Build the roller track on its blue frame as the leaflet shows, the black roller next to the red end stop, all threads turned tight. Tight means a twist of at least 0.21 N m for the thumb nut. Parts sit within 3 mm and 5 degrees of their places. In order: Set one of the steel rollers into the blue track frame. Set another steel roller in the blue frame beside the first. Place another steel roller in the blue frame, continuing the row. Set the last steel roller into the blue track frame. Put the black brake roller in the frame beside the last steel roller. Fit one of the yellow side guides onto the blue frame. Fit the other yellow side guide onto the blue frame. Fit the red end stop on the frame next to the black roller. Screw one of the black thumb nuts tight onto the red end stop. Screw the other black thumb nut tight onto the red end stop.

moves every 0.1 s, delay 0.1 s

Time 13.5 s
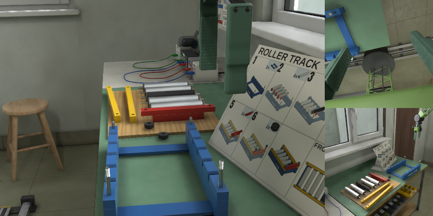C519 R517525361500600500513500401104e430387374

hold
B500504504
B500514515
B500528529
B501541543
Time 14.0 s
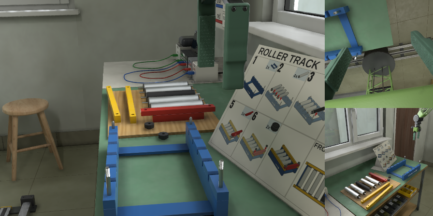C519 R517525375500600500518500402104e430387384

B503551553
B505556559
B507558562
B509556560
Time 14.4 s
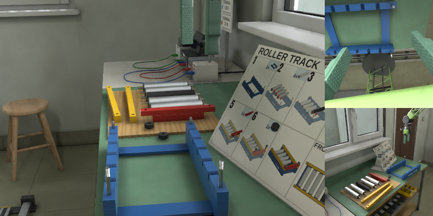C519 R515525432500600500534500406104e427387426

B511551555
B511542545
B509530533
B506516519
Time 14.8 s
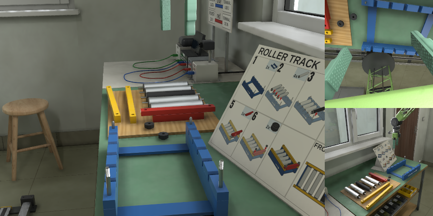C519 R508525478500600499547499411104e421387460

hold
hold
hold
hold
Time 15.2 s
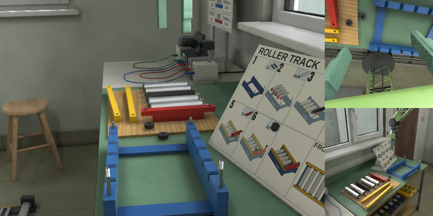C519 R507525481500600500547500412104e421387462

hold
hold
R500504512500501500460
R499509525500502500460
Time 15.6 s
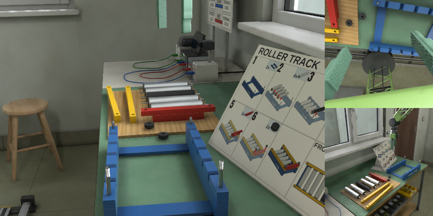C519 R507526483500600500547500412104e421387463

R498514540500503500460
R498516548500504500460
R498518553500504500467
R498518553500504500500
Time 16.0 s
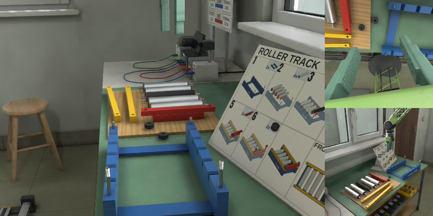C519 R507532502500600500542500409053e425392475

R497518553500504500500
R498518554500504500500
R499518554501504500500
R498518553501505500500
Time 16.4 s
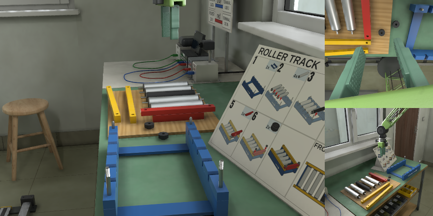C519 R506540525500600499537500407048e428399489

R498518553501505500500
R498519554500504500500
R498518553500504499500
R498518553501504499500
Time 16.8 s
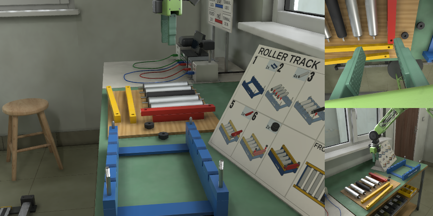C519 R505548548500600499530499405048e431407504

R497518553501504500500
R498519553500504500500
R498520553500504500500
R498521552501504500500
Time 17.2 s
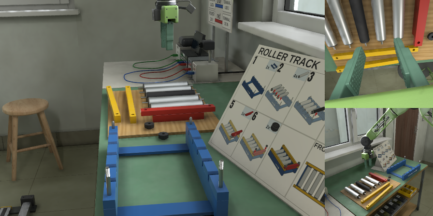C519 R504556570500600499524499403048e433418519

R498522551501504500500
R498523551500504500500
R498525551500504499500
R498528549501504499500
